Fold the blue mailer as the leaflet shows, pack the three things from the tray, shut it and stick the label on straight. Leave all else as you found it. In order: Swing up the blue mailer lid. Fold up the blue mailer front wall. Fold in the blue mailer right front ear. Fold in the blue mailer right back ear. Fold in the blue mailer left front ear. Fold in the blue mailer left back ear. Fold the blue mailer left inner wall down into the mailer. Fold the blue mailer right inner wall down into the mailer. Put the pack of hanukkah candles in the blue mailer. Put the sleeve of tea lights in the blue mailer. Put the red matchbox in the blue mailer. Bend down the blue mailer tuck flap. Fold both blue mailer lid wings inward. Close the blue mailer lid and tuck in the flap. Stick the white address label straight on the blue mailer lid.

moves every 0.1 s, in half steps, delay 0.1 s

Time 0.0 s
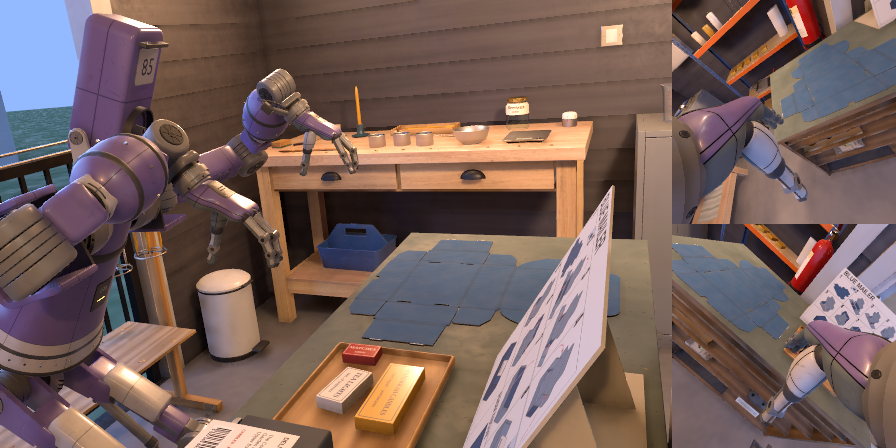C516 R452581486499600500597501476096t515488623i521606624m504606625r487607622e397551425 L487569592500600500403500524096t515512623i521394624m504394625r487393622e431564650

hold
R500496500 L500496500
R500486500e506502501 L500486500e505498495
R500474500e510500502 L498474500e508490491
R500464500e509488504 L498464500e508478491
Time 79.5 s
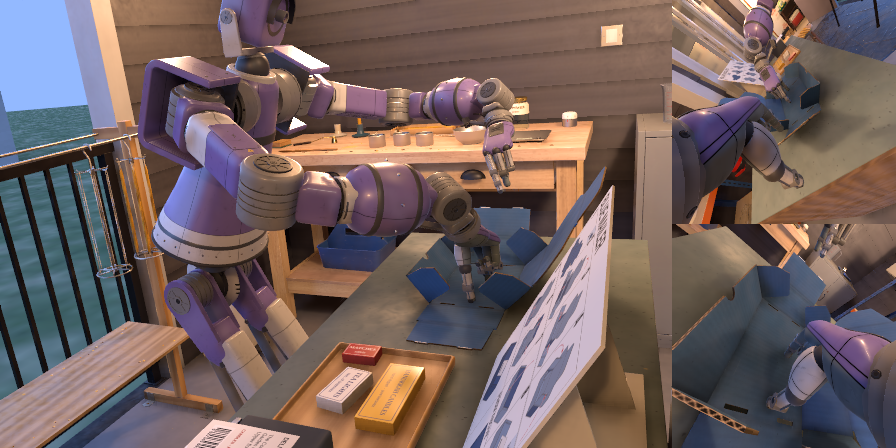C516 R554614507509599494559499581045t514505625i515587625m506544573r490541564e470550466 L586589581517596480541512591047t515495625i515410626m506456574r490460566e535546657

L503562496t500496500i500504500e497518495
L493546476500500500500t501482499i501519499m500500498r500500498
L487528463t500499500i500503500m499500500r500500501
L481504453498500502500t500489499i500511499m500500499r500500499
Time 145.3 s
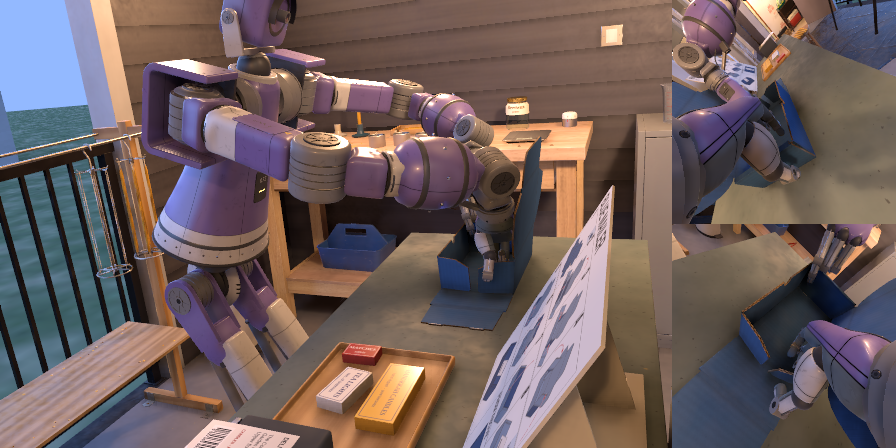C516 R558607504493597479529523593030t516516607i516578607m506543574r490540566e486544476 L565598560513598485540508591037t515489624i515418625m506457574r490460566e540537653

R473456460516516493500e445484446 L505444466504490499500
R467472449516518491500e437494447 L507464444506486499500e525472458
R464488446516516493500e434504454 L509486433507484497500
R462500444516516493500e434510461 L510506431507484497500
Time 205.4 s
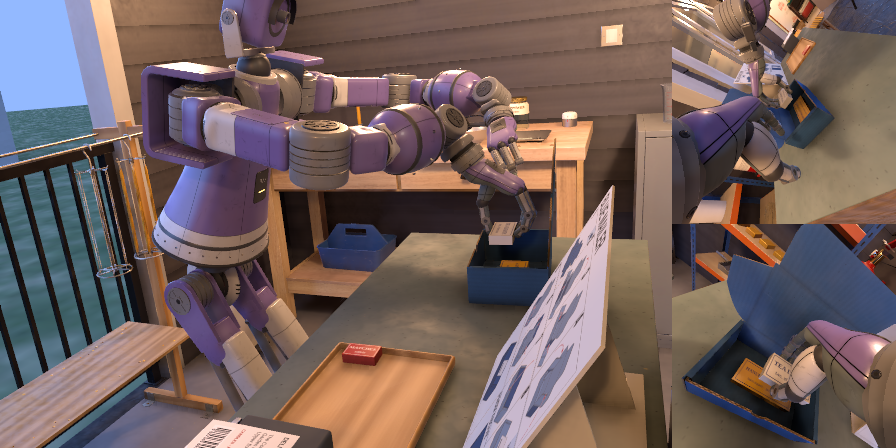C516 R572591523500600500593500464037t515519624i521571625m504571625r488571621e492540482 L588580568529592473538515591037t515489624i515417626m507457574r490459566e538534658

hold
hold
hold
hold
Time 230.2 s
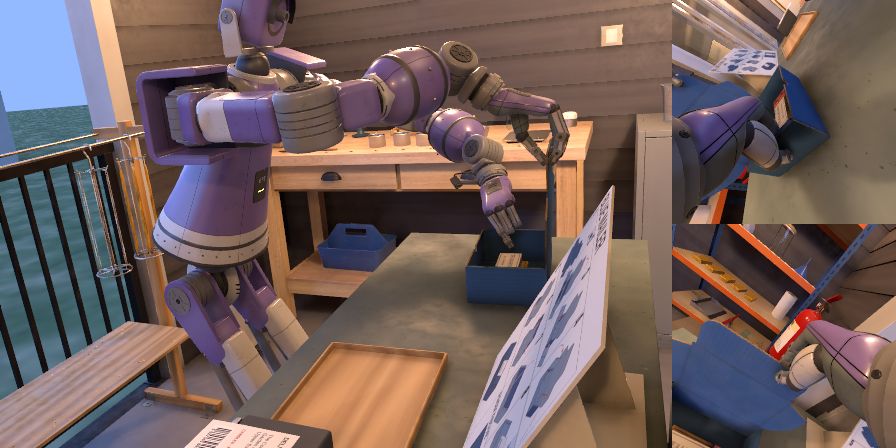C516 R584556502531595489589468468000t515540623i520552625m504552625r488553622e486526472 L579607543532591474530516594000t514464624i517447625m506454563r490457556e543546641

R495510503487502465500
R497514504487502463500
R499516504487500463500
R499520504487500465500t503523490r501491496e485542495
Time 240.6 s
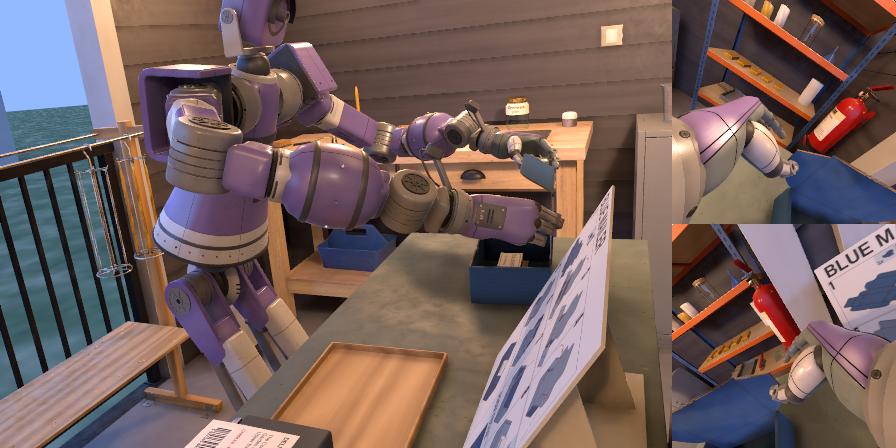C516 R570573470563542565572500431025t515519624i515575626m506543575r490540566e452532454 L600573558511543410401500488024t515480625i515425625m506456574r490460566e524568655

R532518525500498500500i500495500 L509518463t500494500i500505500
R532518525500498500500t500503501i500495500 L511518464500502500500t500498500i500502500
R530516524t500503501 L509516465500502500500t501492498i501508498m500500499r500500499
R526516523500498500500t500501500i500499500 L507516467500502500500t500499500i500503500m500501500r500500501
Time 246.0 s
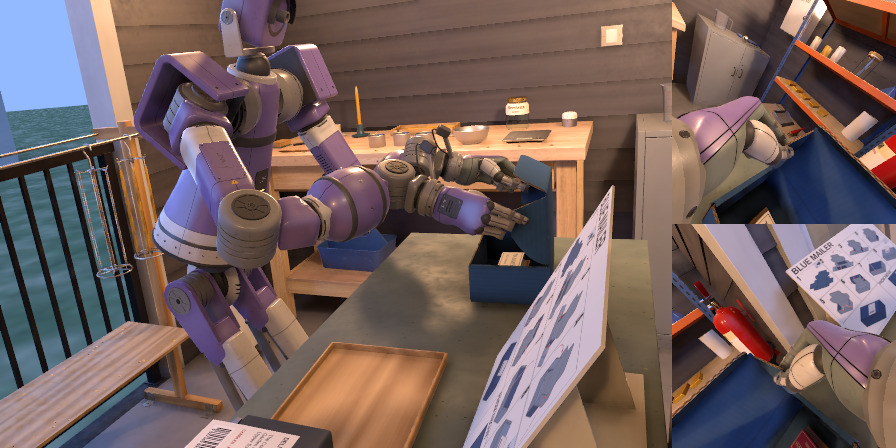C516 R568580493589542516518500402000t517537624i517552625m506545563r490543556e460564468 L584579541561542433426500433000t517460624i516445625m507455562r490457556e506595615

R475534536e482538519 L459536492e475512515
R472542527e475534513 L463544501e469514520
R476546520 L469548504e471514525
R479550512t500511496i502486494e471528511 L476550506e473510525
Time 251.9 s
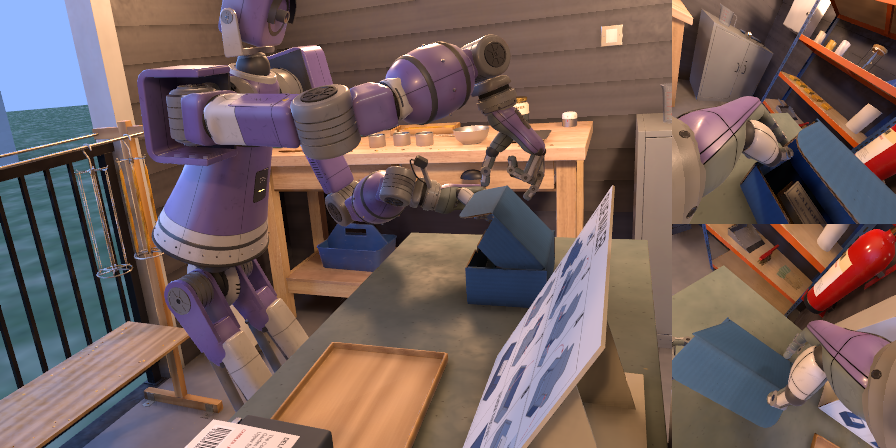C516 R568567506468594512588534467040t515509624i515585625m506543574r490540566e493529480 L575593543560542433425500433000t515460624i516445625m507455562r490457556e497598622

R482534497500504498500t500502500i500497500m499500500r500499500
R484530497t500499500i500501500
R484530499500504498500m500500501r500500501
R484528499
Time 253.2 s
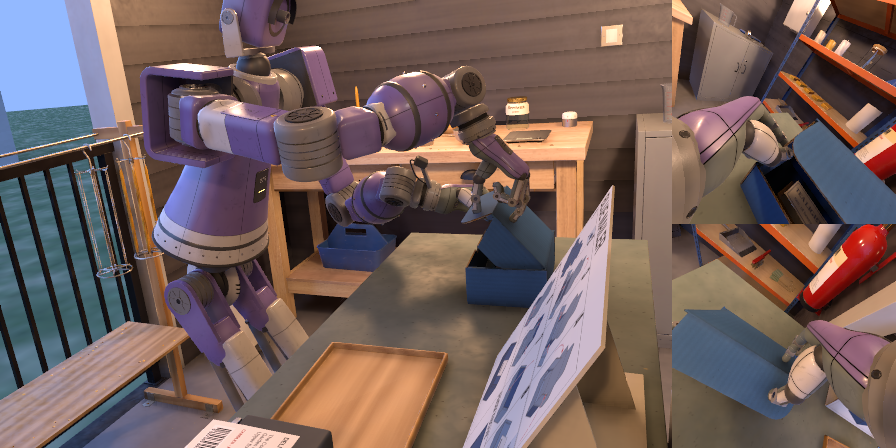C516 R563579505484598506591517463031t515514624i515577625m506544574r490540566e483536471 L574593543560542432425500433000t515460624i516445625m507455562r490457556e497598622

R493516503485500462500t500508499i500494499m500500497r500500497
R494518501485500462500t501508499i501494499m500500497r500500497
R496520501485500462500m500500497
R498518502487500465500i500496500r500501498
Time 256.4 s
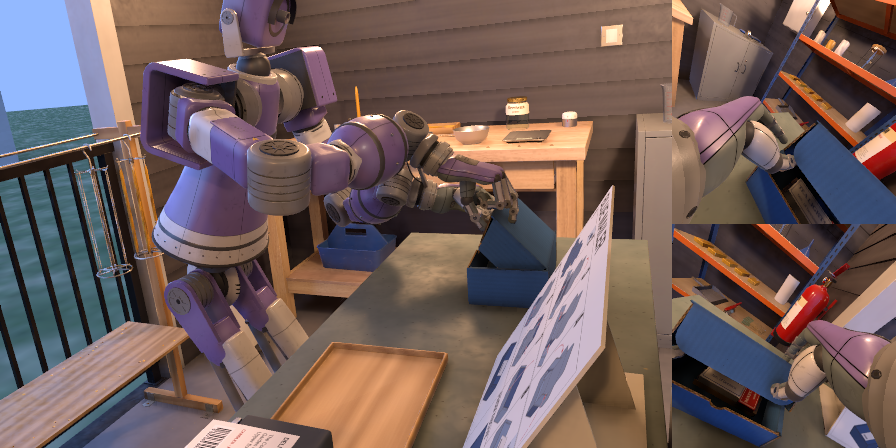C516 R563582505524596490589474463022t515521624i515573625m506543571r490541563e474544466 L570592544560542432425500434012t516473625i515435626m506456574r490460566e494599625

R502506500t500506499i500493499m500500498r500500498 L474482529507508495500t499499499e497494546
Rt500507499i500492499m500500497r500500497 L489478536509512496500t498498500
Ri501493499m500500497 L506474542511516494500t498498500
Rm500500497r500500497 L520472545516520491500t499499500
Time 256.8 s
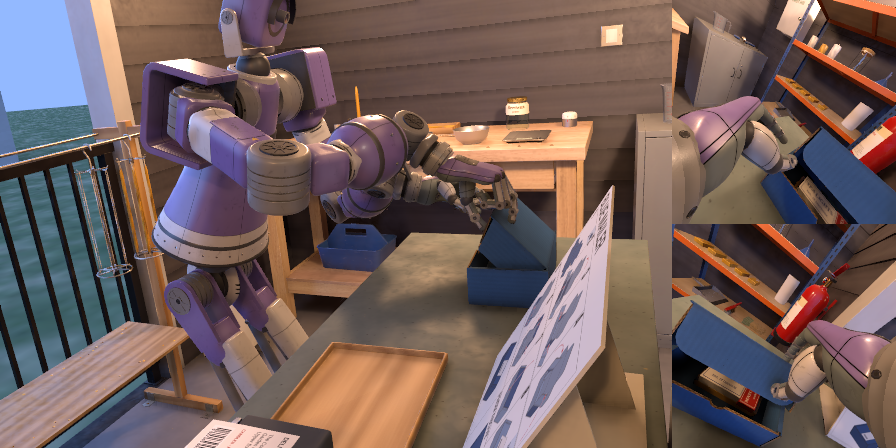C516 R563582505524596490589474463021t514522624i515572625m506543569r490541561e474544466 L566588551556544430421506440011t516472625i515435626m506456574r490460566e495597636

Rt501506499i501494499r500501498 L529468549518524489500
Rt501504499i501496499m500501498 L533468551520526490500e548438595
Rt501503500m500501500 L533468551520526490500e548426595
Ri500497500m500500501r500500501 L535466550521526488500e543416594
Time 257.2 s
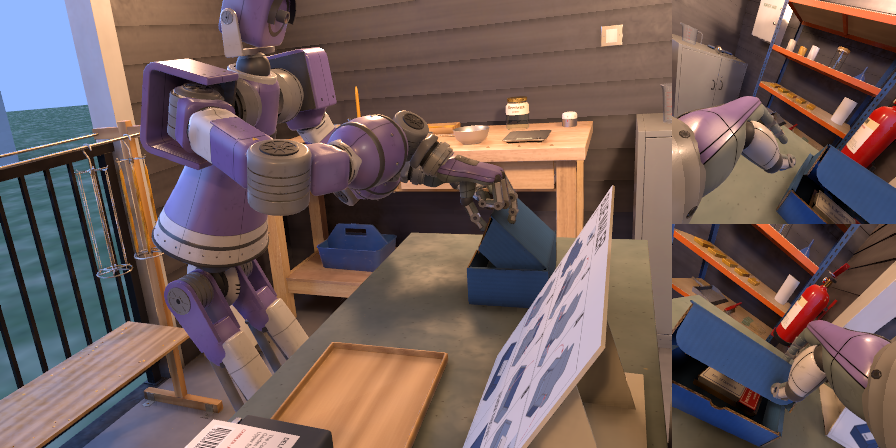C516 R563582505524596490589474463021t515522624i515572625m506544566r490542559e474544466 L571581561548550428412520456011t515471625i515435626m506456574r490460566e504585655

Rt501506499i501493499 L526474536516520491500e528434567
L511488516
Rt501508499m500500499r500500499
L500500500500500500500
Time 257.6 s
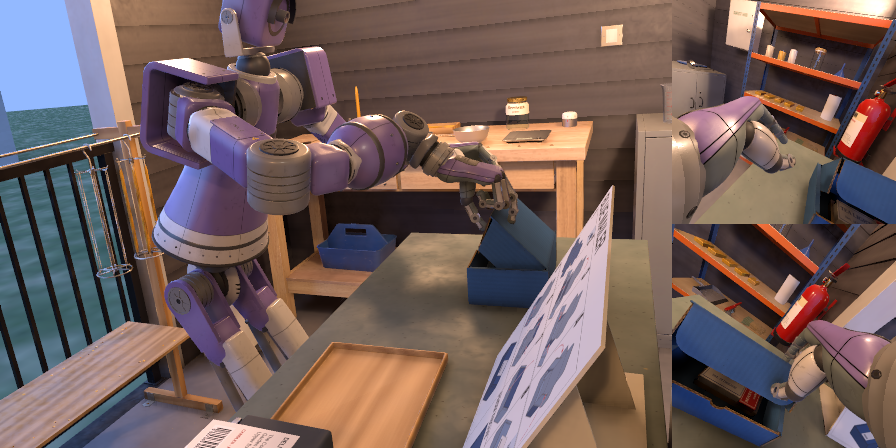C516 R563583505524596490589474463021t515522624i515572625m506544567r490542559e474544466 L575577567542555428409527468011t515471625i515435626m506456574r490460566e508576663

Rt500507499
Rt500505499i500495499
R500508500499500496500t500504500i500496500
R494518499494500487500t500503500i500497500m500500501r500500501
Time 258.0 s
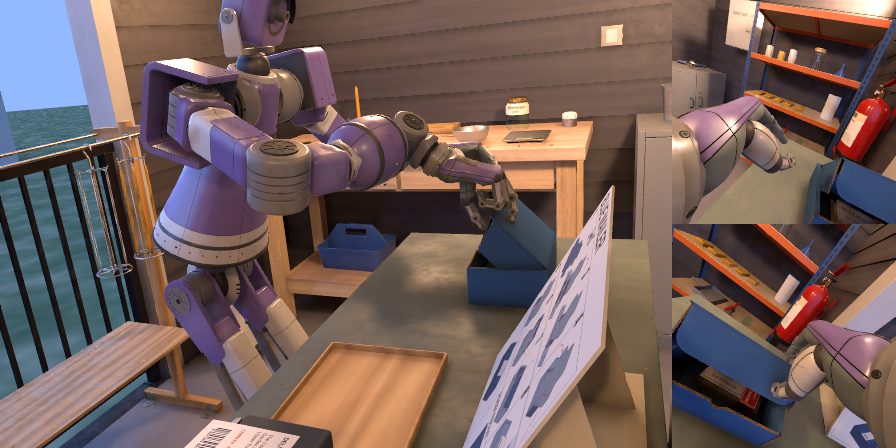C516 R563583505525596490589473463021t515522624i515572625m506544566r490542558e474545466 L575577567542555428409528468011t515471625i515435626m506456574r490460566e508576663

R488528500490502478500m500500502r500499502e480524496
R488530500489502475500i500498500
R487532502489500475500t500502499i500499500m500500503r500499502
R487532504491500476500r500500502
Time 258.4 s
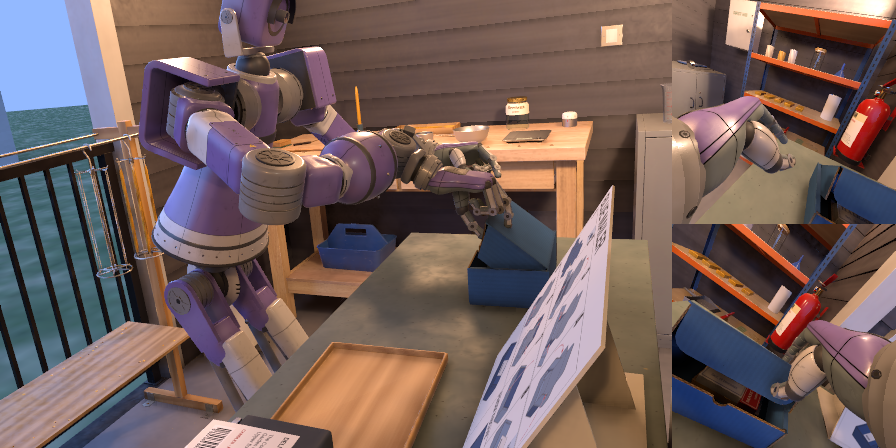C516 R561586506539591484584457465021t514522625i515572625m506544568r490541560e469550465 L575577567542555428409528468011t515471625i515435626m506456574r490460566e508576663

R487532504491500476500m500500503r500500502
R489532502489502475500r500500502
R494528501490502480500t501505500i501494499m500500501r500500501
R498518500t501507500i501492499m500500498r500500499
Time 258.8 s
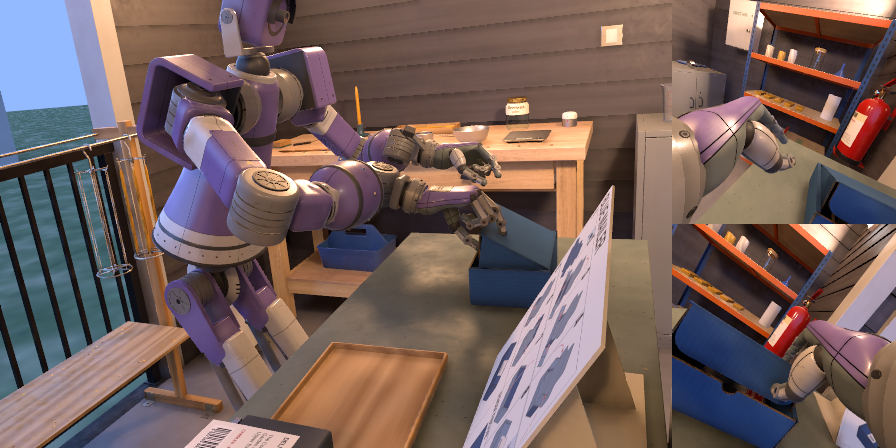C516 R559592506554581478575441469022t514521624i515573625m506544571r490541563e466558467 L575577567542555428409528468011t515471625i515435626m506456574r490460566e508576663

R500510498498500498500t501508499m500500497r500500497
R502504498t501507499m500500497
Rt501505499i501495499m500500497r500501497
R502504498502500502500t500503499i500496499m500500499r500501499
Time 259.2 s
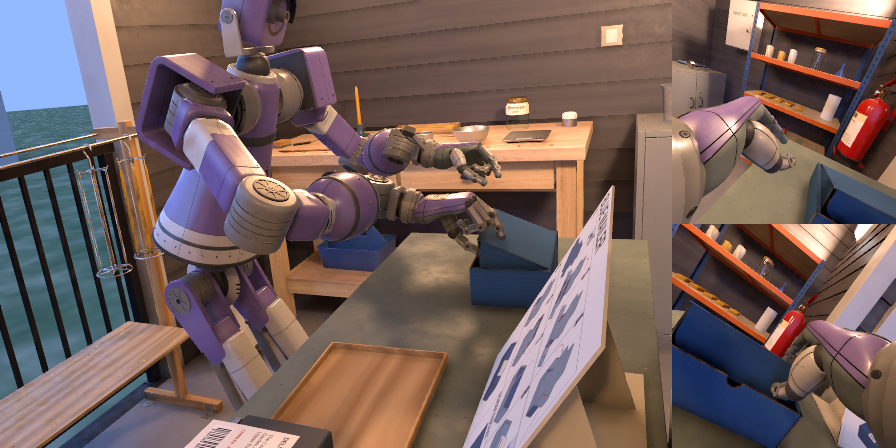C516 R559592506557579477573439470020t515522624i515572626m506544568r490541560e465558467 L575577567542555428409528468011t515471625i515435626m506456574r490460566e508576663

R500498498506500513500t500501500i500498500
R498492498509502526500t500499500i500500501m500500502r500499502e514470491
R498492500512502531500i500501500
R496494501513500529500t501500500m500500501
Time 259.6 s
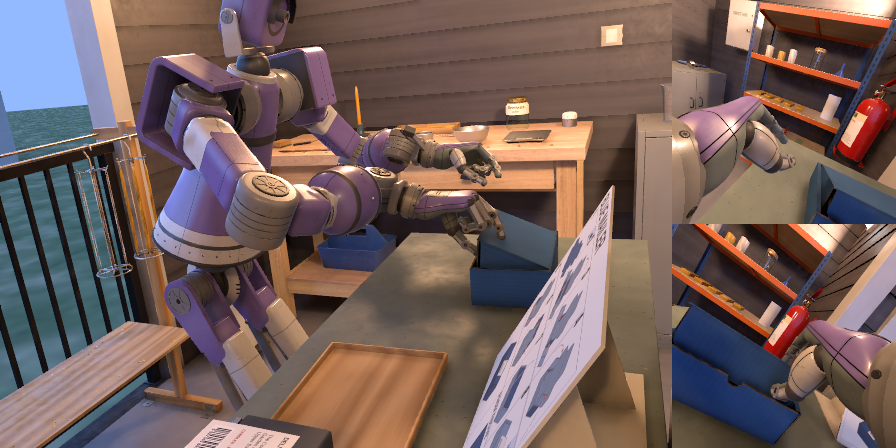C516 R558592506547586480580449467024t514520624i515575626m506544568r490541560e467554466 L575577567542555428409527468011t515471625i515435626m506456574r490460566e508576663

R493498503511500527500t500498500i500501499
R493498503511500527500t500495500i500502500
R493500503511500527500t500490500i501508500m500500503r500500502
R491504502509500524500t500486500i501513500m500500504r500500504
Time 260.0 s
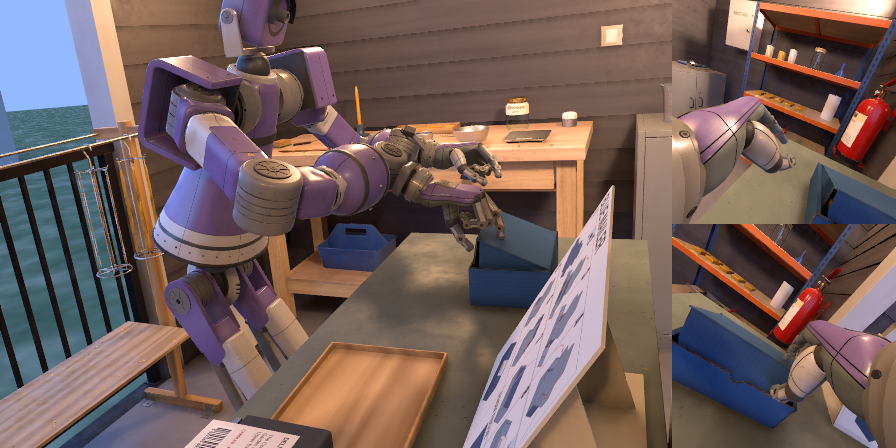C516 R556591507529595488587468463030t514517624i514581626m506544569r490541561e470550465 L575577567542555428409528468011t515471625i515435626m506456574r490460566e508576663

R491510504508500522500t500488500i501513499m500500504
R491514504508500520500i501510499m500500503r500500503e510488500
R491516504507500518500t501497500
R489518504507500516500i501499500
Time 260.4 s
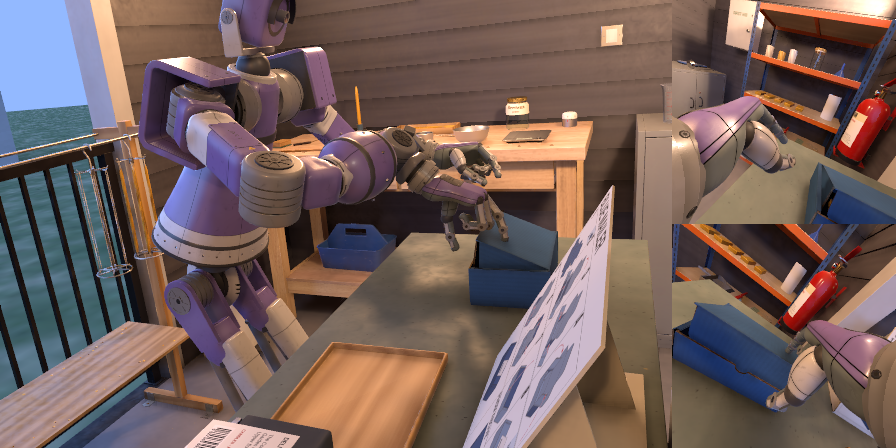C516 R554592508515599494591484462051t514504624i515598624m506543573r490541565e471548465 L575577567542555428409527468011t515471625i515435626m506456574r490460566e508576663

R491520504506500513500i500497501
R491522502504500511500i500494501
R493520503504500509500i500492502
R493516503503500507500i500490502
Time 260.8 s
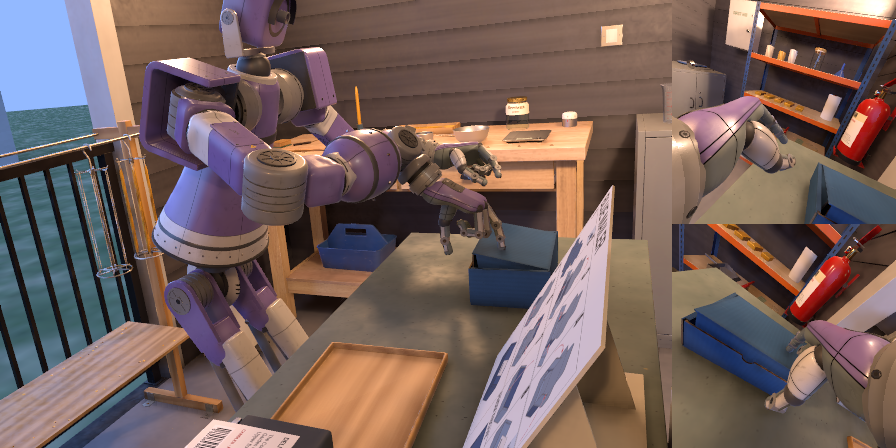C516 R552596509507600497592492462053t515503625i515598624m506543574r490541566e472548466 L575577567542555428409528468011t515471625i515435626m506456574r490460566e508576663

R498514502501500504500i500491501
R498516500i500493501
R498514500i500493501
hold
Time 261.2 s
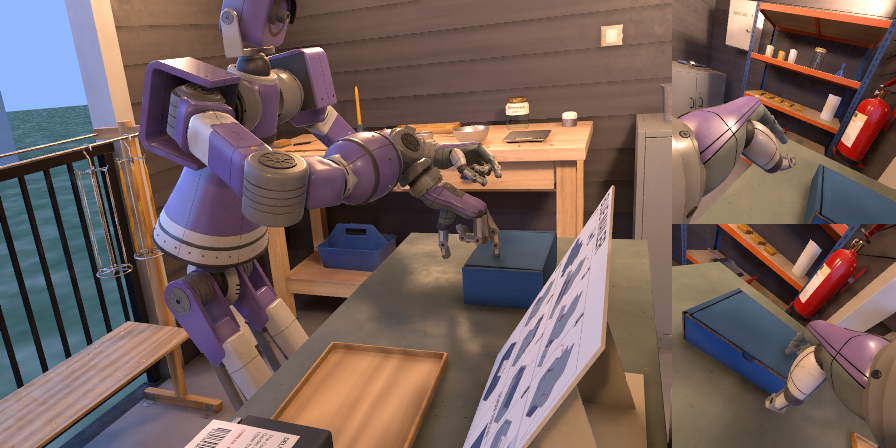C516 R551598510505600498592495462050t515503625i515593625m506543574r490541566e472549466 L575577567542555428409528468011t515471625i515435626m506456574r490460566e508576663

Ri500494500
hold
R498502498t499502500i500497500 L500500498500502500500t500497500i500503500
R491482492500500500500t499507500i500494500 L503500495505508497500t500494500i501506500
R481458482498500498500t500511500i500489500 L506500491509514494500i501506500
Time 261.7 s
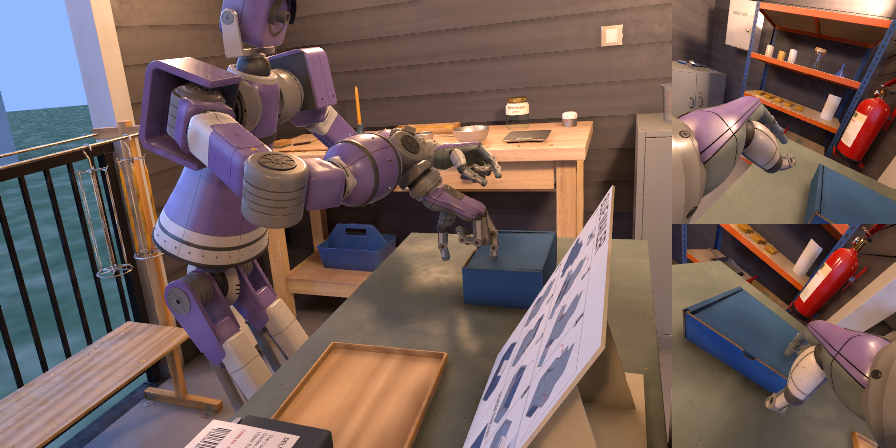C516 R550598509505600498592495462047t515504625i515589625m506543574r490541566e471549465 L575577567541555427409528469008t515470625i515436626m506456574r490460566e508576664

R471446472499500496500t500511500i500489500 L507500487512518492500t500495500i501506500
R462456464499502496500t500510500i500488500e457470469 L507498487514518493500t500495500i500506500
R456472455497502495500t500509500i500495500 L507500487514518493500t500495500i500506500
R451486448497500495500t500507500i500495500 L507500485514518493500t500495499i501506499
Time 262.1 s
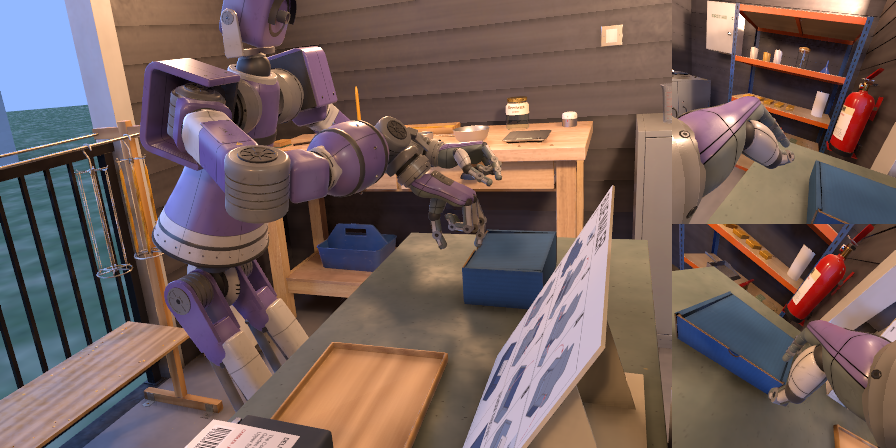C516 R544588503508600497592491461026t515517625i515575626m506543574r490541566e462543459 L576577564535559428408535484000t515463625i516444626m506456574r490460566e512571665

R444494442497500495500t501502499i501494499 L507500485514518493500t500495499
R438496435497500493500t500499500i500498500 L507498485514518491500t500495498i501506498m500500499
R436498432498500491500t500502500i500497500 L507500487514518493500t500493498i501508498m500500497r500500497
R434498432496500491500t501510498i501491498m500500498r500500498 L507500487514518493500t500496499i500505499
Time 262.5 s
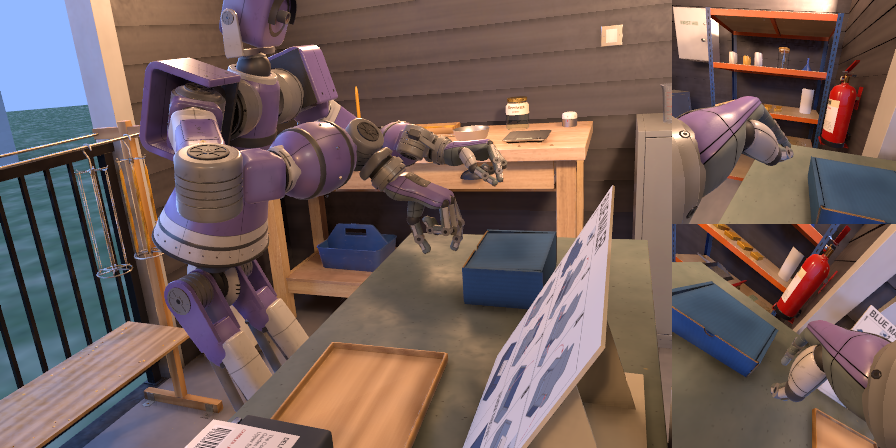C516 R532587490513599495591486462021t515521624i515571625m506543574r490541566e442540453 L578578561530565430409541499000t515459624i517448626m506456574r490460566e516567666

R434498432496502491500t500501500i500499500m500500501r500499500 L507500487514518493500m500500497r500500497
R436498432496502491500t500498500i500503500m500500501r500500501 L507500487512518492500i501505498m500500497r500499498
R434498432498500491500r500500501 L507498487512520492500m500500497r500499498
R436498432498500491500 L507500487514518493500
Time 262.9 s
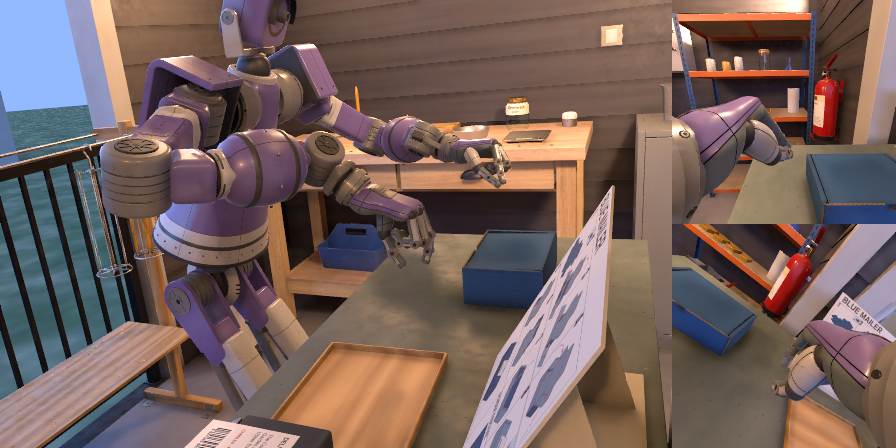C516 R519586476520598491590479462018t515523624i516569625m506543574r490540566e419533452 L579578558524570433412546515000t515461625i517450625m506456570r490459562e520562666

R434498430496502491500 L507500485514518493500t500496499i500499500m500500501r500500501
R436500432495500493500 L505500485514518493500m500500503r500501503
R436498432495500493500 L507498487514518493500t500496499m500500504
R434498432496502491500e426458536 L507500487514518493500r500500502
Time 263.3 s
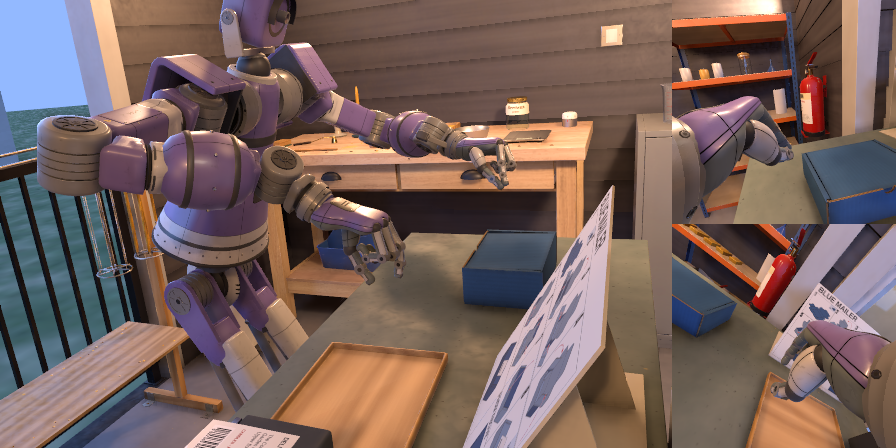C516 R506586461525596489588472462019t515523624i516571625m506543574r490540566e400523458 L580578556520575437418548531000t515462625i517450625m506456571r490460563e525557664

R432500431498502491500e431466539 L507500485514520493500i500499500m500500502r500500502
R434498432498500491500 L505500485514518491500i500498500
R434500430496500491500 L507500485514518491500
R434498432496500491500 L505498485514518493500
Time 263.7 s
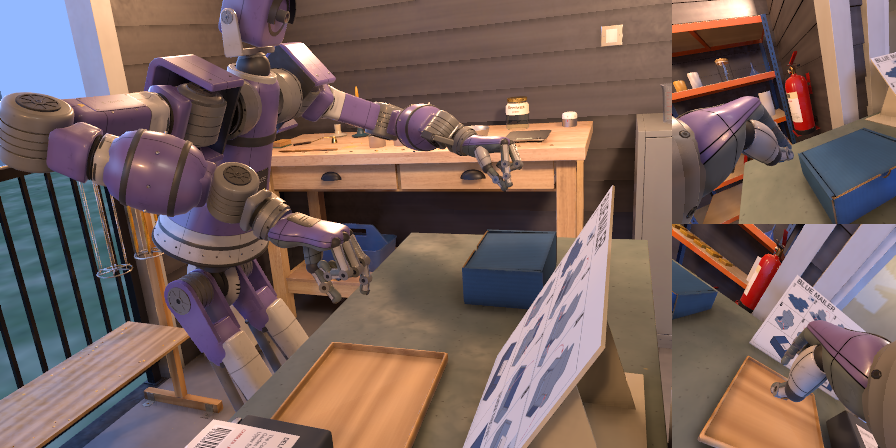C516 R492585446532594486586465463019t515523624i516571625m506543574r490540566e386516466 L581578553516580443426549547000t515462625i517450625m506456573r490460565e529552662

R436498434496500491500 L507498487514518493500
R434498430496502491500 L507500485514518493500t500497499
R436500432498502491500 L505500485514518493500
R436500432498500491500 L505500485512518492500
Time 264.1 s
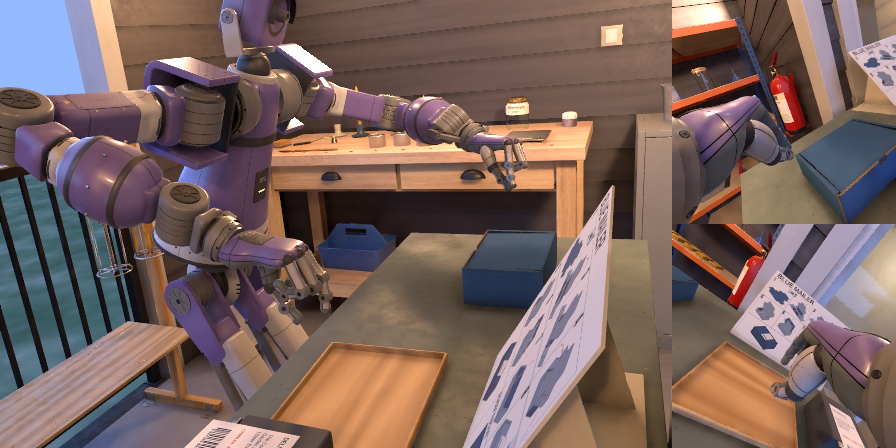C516 R478585432538591483583458463019t515523624i516571625m506543574r490540566e378517473 L582578550514585449436547561000t515462625i517450625m506456573r490460565e534547659

R434498430496500491500 L507500485514518493500t500496499e524462482
R434498430496502491500 L507500485514518493500i500499500e522464480
R434498430496502491500 L507498485514520493500
R436500432496500491500 L505502485514518493500
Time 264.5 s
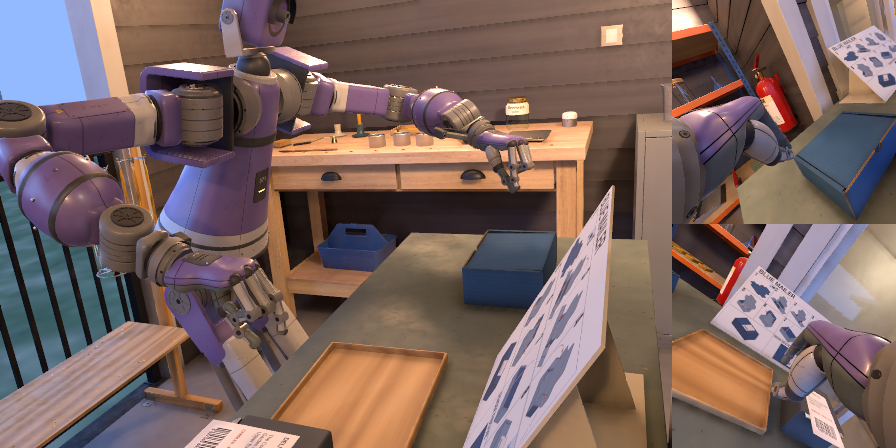C516 R465584417544588480580452464019t515523624i516571625m506543574r490540566e373523477 L584578547512589455448544573000t515461625i517450625m506456573r490460565e538540655

R436500432496500491500 L505500485514518493500t500497499
R436498432496502491500 L503500484514518493500i500498500
R436498432496502491500 L505500485514518493500
R439498435495500493500 L505500485512518492500i500499500
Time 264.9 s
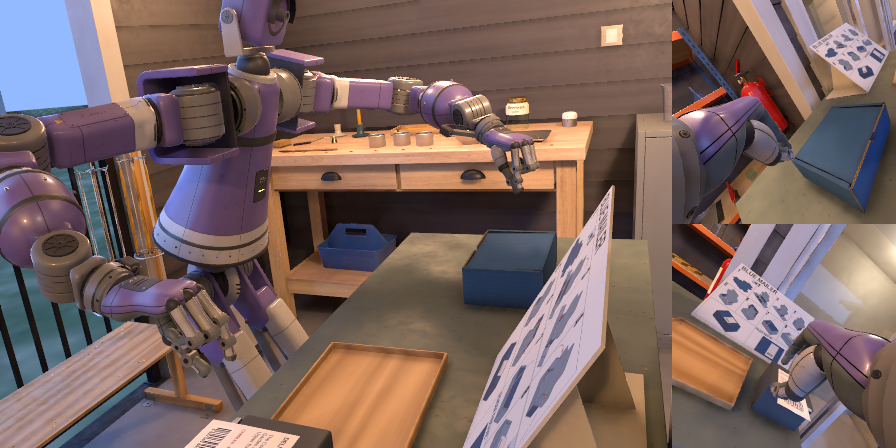C516 R451584403550584478576446465019t515523624i516571625m506543574r490540566e374528477 L585578544512592463461539583000t515462625i517450625m506456573r490460565e542536650

R460500457497500495500 L504500491507512493500t500496499
R483500482
hold
hold
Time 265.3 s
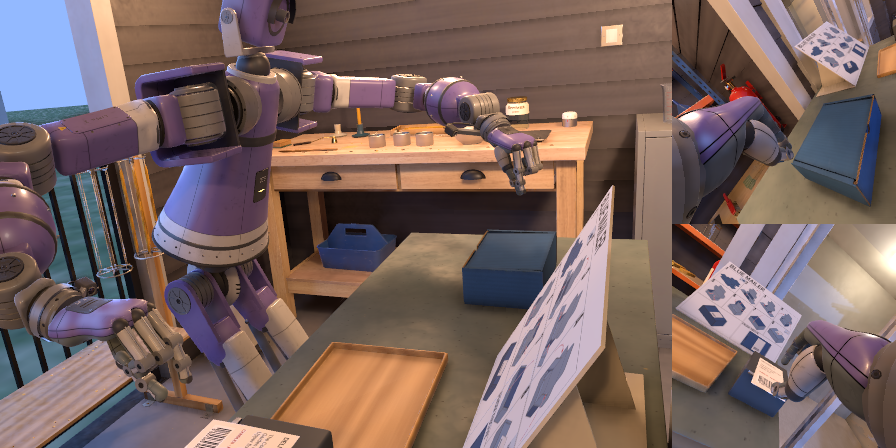C516 R445583395552582476574442466019t515523624i516571625m506543574r490540566e376529475 L585579543512593466468536588000t515461625i518450625m506456573r490460565e543535648

Lt500497499
Li500498500
hold
Li500499500
Lt500496499
hold
hold
Lt500497499
hold
hold
Lt500496499
hold
Lr500500499
hold
Lt500497499i500498500
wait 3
Lt500496499i500499500
Lm500500499
hold
Lt500497499
Li500498500
hold
hold
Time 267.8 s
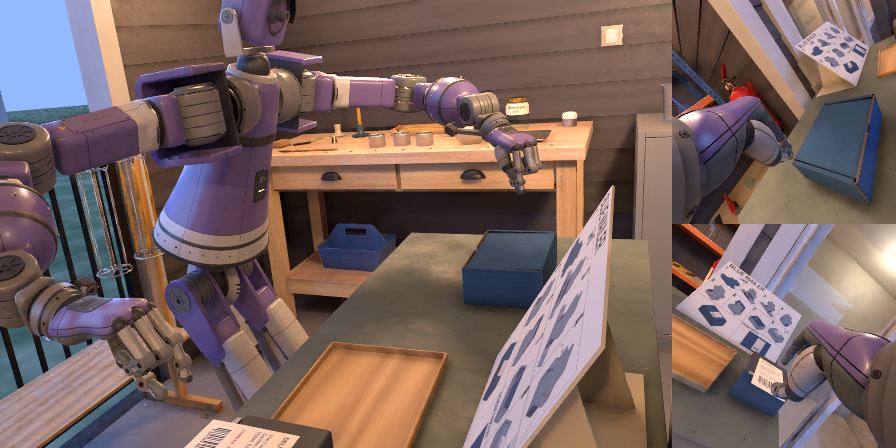C516 R445583395552582476575443466019t515523624i516571625m506543574r490540566e376529475 L585579543512593466468536588000t514462625i518450625m506456572r490460564e543535648

Lt500496499i500499500
hold
hold
hold
Lt500497499i500498500
hold
hold
Lt500496499i500499500
hold
hold
Lt500497499
Li499498500
hold
Li500499500
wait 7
Re503492496
Re508476489
Re513466484
Re513466488
Re515470487
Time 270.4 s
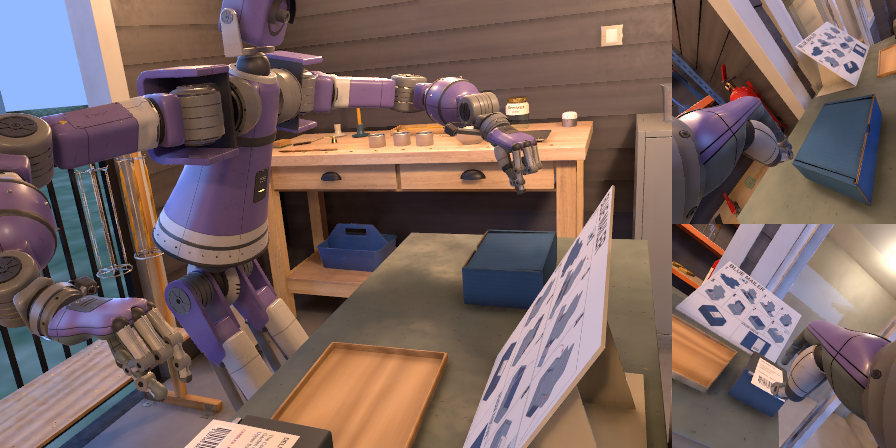C516 R445583395552582476575443466019t515523624i516571625m506543574r490540566e378523472 L585579543513593466468536588000t514462625i518450625m506456572r490460564e543535648

Re514470489 L500498500i500498500
Re517472487
Re519472485
Re521472486
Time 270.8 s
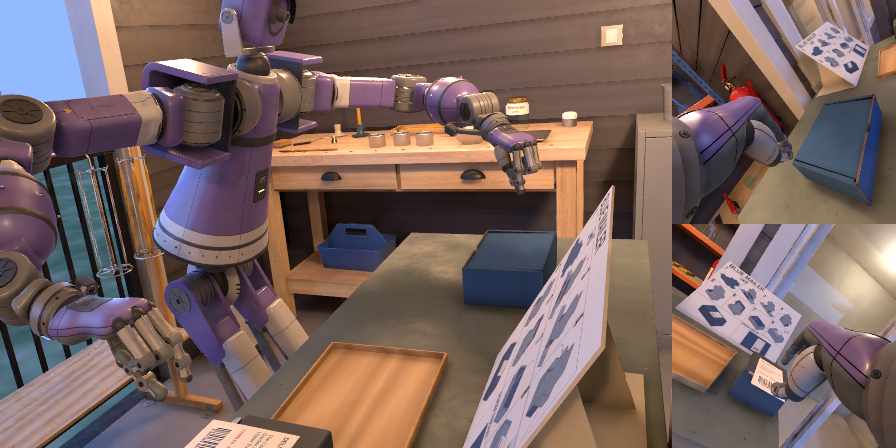C516 R445583395552582476575443466019t515523624i516571625m506543574r490540566e381517470 L585579543512593466468536588000t514462625i518450625m506456572r490460564e543535648

Re521474486
R500500500502500500500e523476486
Re523476486
Re525478487
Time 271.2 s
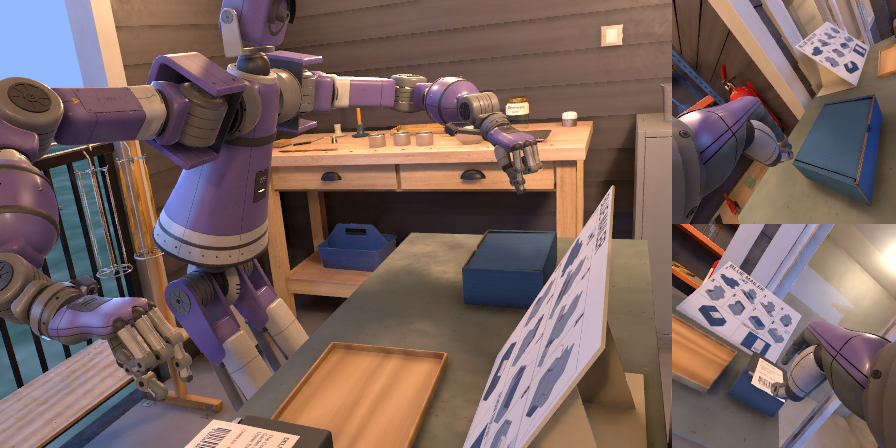C516 R445583395552582476575443466019t515523624i516571625m506543574r490540566e386512467 L585579543512593466468536588000t514462625i518450625m506456572r490460564e543536648

Re525478487
Re527482485
Re527482487
Re529482487
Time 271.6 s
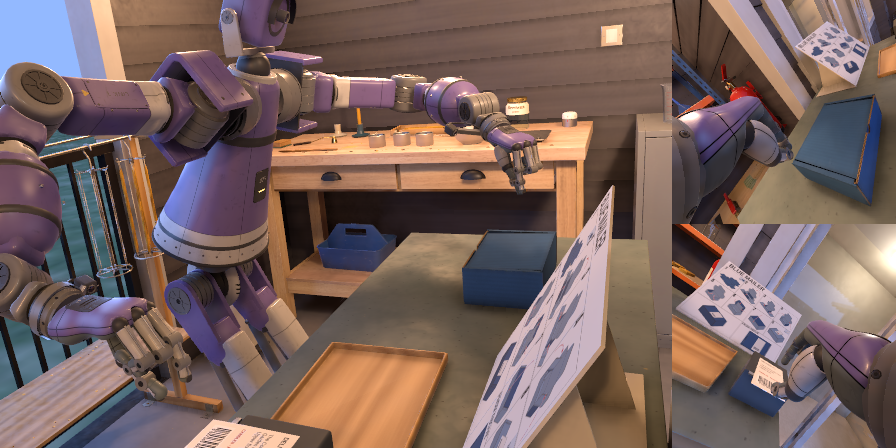C516 R445583395552582476575443466019t515523624i516571625m506543574r490540566e392508464 L585578543513593466468536588000t514462625i518450625m506456572r490460564e543535648

Re529484487
Re531486486
Re533486486
Re533488486
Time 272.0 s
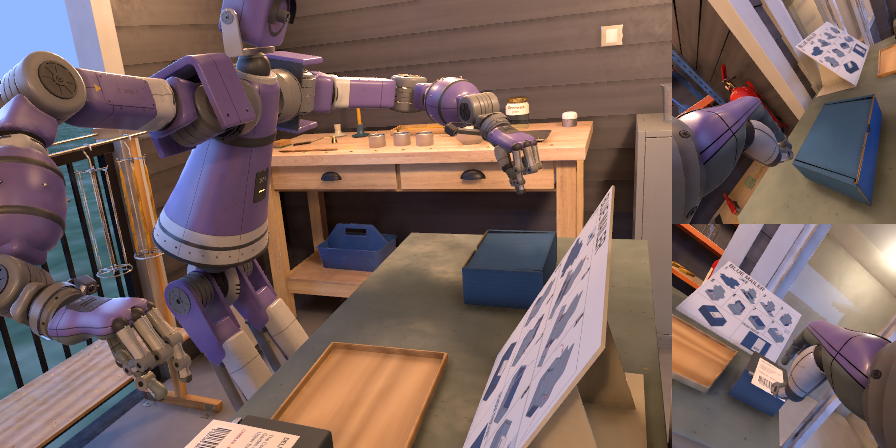C516 R445583395552582476575443466019t515523624i516571625m506543574r490540566e398505461 L585578543513593466468536588000t514462625i518450625m506456572r490460564e543535648

Re533492486
Re537492487
Re533494488
hold
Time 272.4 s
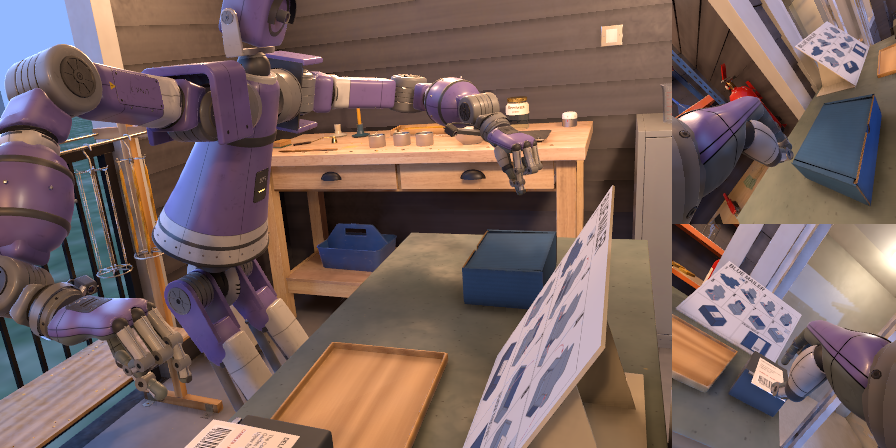C516 R445583395552582476575443466019t515523624i516571625m506543574r490540566e405503458 L585579543512593466468536588000t514462625i518450625m506456572r490460564e543535648

hold
hold
R496518497494500489500t500502500i499499500
R495534495489500475500t500504500i499497500
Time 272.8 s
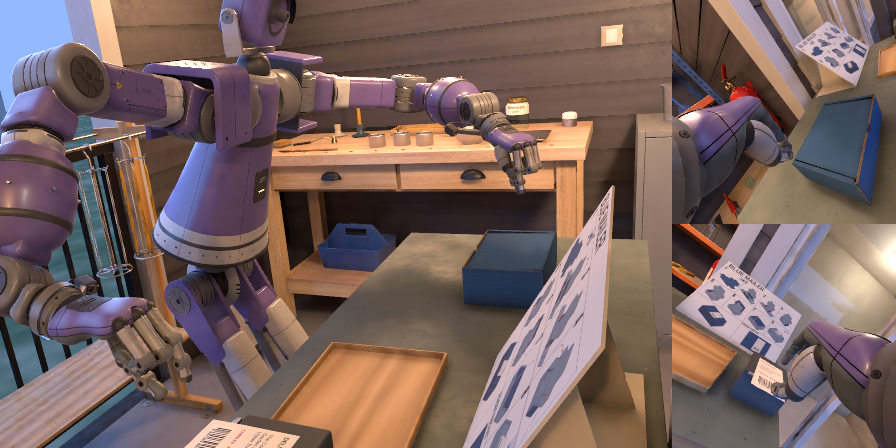C516 R445583395553582476574442466019t515523624i516571625m506543574r490540566e405505458 L585578543513593466468536588000t514462625i518450625m506456572r490460564e543535648

R495542493487500471500
R496542491485500471500t500504500i500496500
R500544490485500471500t500502500i501498500
R506548489487502471500t500508498i501492498m500500498r500500498
